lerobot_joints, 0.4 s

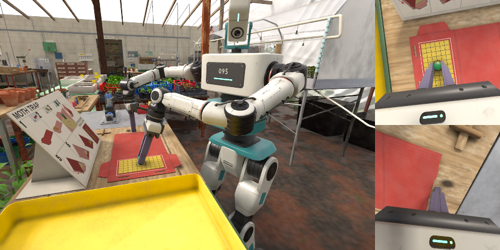R joints 58 85 -70 107 -95 83 36, 358 -461 13, -6 -1 -100, -26 -97 3, 0. L joints 71 2 -80 83 -126 85 55, 501 -96 30, 31 -14 -94, -41 -91 0, 23. Torso joints 369. Base. Camera 807 537 403, -62 -72 -32, -76 65 1
{"right_j1.pos": 58.5, "right_j2.pos": 85.1, "right_j3.pos": -69.9, "right_j4.pos": 106.6, "right_j5.pos": -95.0, "right_j6.pos": 83.3, "right_j7.pos": 36.4, "right_grip.pos": 0, "left_j1.pos": 71.2, "left_j2.pos": 1.6, "left_j3.pos": -80.4, "left_j4.pos": 83.2, "left_j5.pos": -126.0, "left_j6.pos": 84.6, "left_j7.pos": 54.9, "left_grip.pos": 18, "t1.pos": 368.8, "forward.pos": 0.0, "left.pos": 0.0, "turn_left.pos": 0.0}

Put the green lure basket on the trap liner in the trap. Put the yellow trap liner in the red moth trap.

{"right_j1.pos": 58.4, "right_j2.pos": 85.0, "right_j3.pos": -69.9, "right_j4.pos": 106.6, "right_j5.pos": -95.0, "right_j6.pos": 83.3, "right_j7.pos": 36.4, "right_grip.pos": 0, "left_j1.pos": 71.2, "left_j2.pos": 1.7, "left_j3.pos": -80.5, "left_j4.pos": 83.6, "left_j5.pos": -126.1, "left_j6.pos": 84.7, "left_j7.pos": 55.1, "left_grip.pos": 31, "t1.pos": 368.7, "forward.pos": -0.1, "left.pos": 0.0, "turn_left.pos": 0.0}
